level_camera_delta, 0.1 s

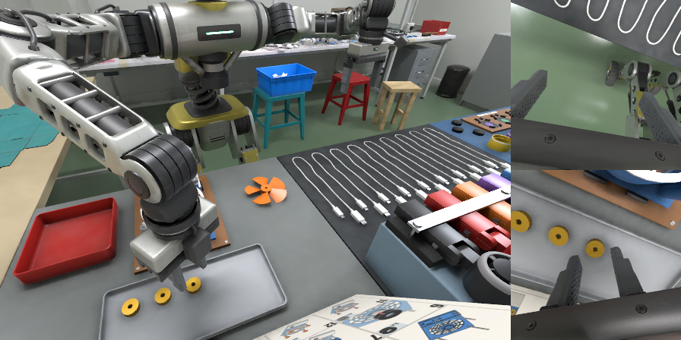R -105 372 220, 0 100 1, 55 0 83, 36. L 318 251 763, 0 100 0, -88 0 -47, 110. Base. Camera 1223, 0 60 80, 100 0 0

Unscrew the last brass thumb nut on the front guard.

R502464515500552500500 L500500500 B500500500
